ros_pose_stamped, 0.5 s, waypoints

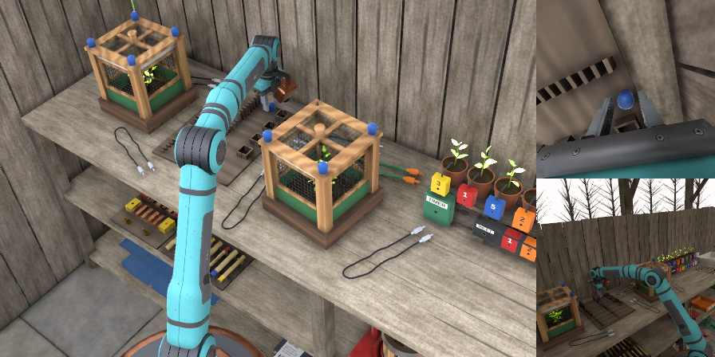R 852 342 886, 0 0 -100, 100 -8 0, 40. Base. Camera -481 -971 2298, 51 52 -69, 66 -75 -9
pose: {position: {x: 0.8519, y: 0.3420, z: 0.8855}, orientation: {x: 0.734, y: 0.680, z: -0.002, w: 0.000}}
gripper: {position: 0.0402}
base: {forward: 0.0000, left: 0.0000, turn_left: 0.000}

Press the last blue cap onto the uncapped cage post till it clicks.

pose: {position: {x: 0.8521, y: 0.3421, z: 0.8776}, orientation: {x: 0.734, y: 0.680, z: -0.001, w: 0.000}}
gripper: {position: 0.0092}
base: {forward: 0.0000, left: -0.0001, turn_left: 0.000}
